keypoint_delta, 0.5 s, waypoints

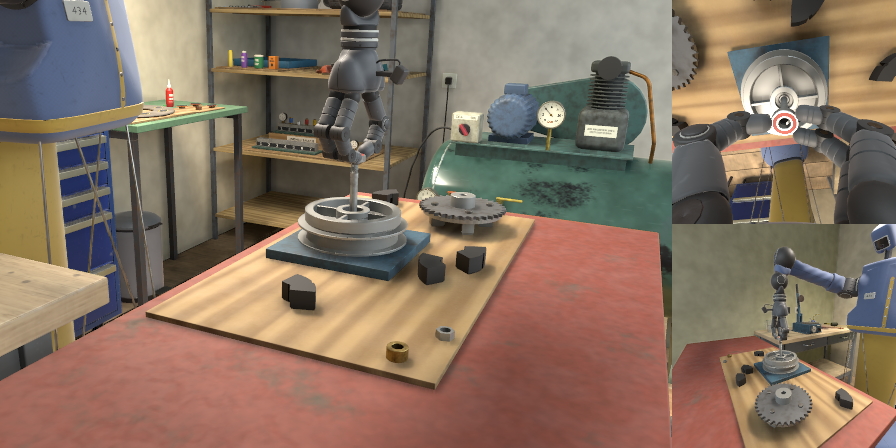R 38 208 1056, 0 100 0, -59 0 -81, 25, tips 0 -26 158, 15 22 160, -15 22 159. Camera 374, 1 29 96, 100 -3 0

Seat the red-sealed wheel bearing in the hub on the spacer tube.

R499511500492500488509500512t500503499i500497499m500497499
